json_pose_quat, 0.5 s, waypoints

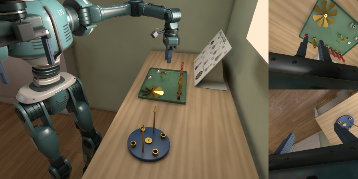R 361 -229 404, 0 0 -100, 0 100 0, 110. L 467 385 237, -1 0 -100, -62 78 0, 29. Base. Camera 814 -423 598, -48 70 -53, 83 56 -1
{"right": {"position": [0.361, -0.229, 0.404], "rotation": [0.001, 0.000, 1.000, 0.001], "gripper": 0.110}, "left": {"position": [0.467, 0.385, 0.237], "rotation": [0.004, 0.328, -0.944, 0.000], "gripper": 0.029}, "base": [0.000, 0.000, 0.000]}

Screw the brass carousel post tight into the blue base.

{"right": {"position": [0.362, -0.229, 0.404], "rotation": [0.000, 0.000, 1.000, 0.000]}, "left": {"position": [0.526, 0.467, 0.164], "rotation": [-0.002, 0.487, -0.874, 0.000]}}
